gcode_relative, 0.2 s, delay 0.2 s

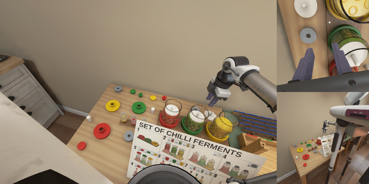R 775 -78 179, 0 0 -100, -93 -38 0, 34. Base. Camera 239 41 670, 59 35 -73, 51 -86 0

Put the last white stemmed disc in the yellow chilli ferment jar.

G91 G1 X15.2 Y-21.2 Z-40.2 A-0.1 B0.3 C-0.9 S33.8
